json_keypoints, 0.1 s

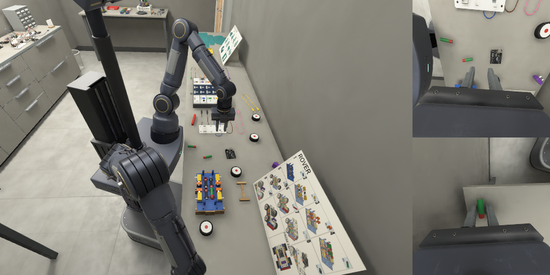R 437 -480 16, 7 -19 -98, -35 91 -20, 22. L 362 190 192, 0 0 -100, 95 32 0, 30. Base. Camera 467 -528 853, -17 68 -71, 96 29 4
{"right": {"points": [428.6, -456.6, 133.7, 444.6, -498.7, 20.5, 430.0, -460.4, 11.9]}, "left": {"points": [361.5, 190.5, 311.5, 385.1, 198.0, 191.5, 338.0, 182.2, 191.5]}, "base": [0.0, 0.0, 0.000]}

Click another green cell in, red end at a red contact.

{"right": {"points": [428.7, -456.6, 133.8, 440.9, -488.7, 18.3, 434.0, -470.4, 14.2]}, "left": {"points": [361.4, 190.5, 311.5, 385.0, 198.0, 191.5, 337.9, 182.3, 191.5]}, "base": [0.0, -0.1, 0.000]}
